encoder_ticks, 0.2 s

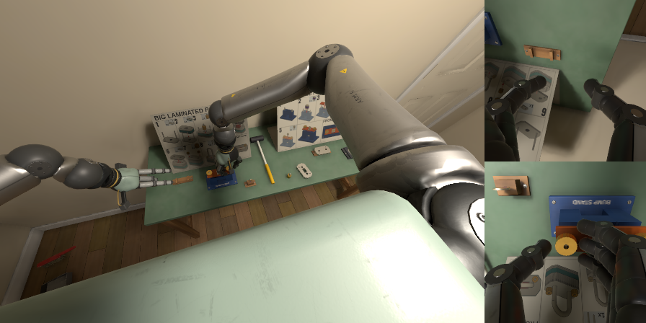R joints 91 17 -116 97 -64 -2 78, 481 -62 961, -1 0 -100, -4 100 0, 32, tips 0 -26 145, 23 22 146, 0 24 147, -23 22 146. L joints 71 69 -85 122 -64 -17 45, 468 268 1018, 25 -19 -95, 8 98 -18, 44, tips 0 31 145, 23 -103 129, 0 -30 147, -23 -103 129. Torso joints 890. Base. Head -16 58. Camera 121 -17 1601, 50 -15 -85, -28 -96 0
3083,2236,727,3155,1317,2024,2935,32,0,-26,145,23,22,146,0,24,147,-23,22,146,2856,2832,1075,3442,1322,1856,2555,44,0,31,145,23,-103,129,0,-30,147,-23,-103,129,890,0,0,2048,1862,2713

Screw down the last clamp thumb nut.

3128,2218,668,3169,1372,2056,2655,33,0,-26,145,23,24,147,0,24,147,-23,23,147,2860,2833,1077,3444,1318,1859,2559,44,0,31,145,23,-103,129,0,-30,147,-23,-103,129,887,0,0,2048,1863,2713
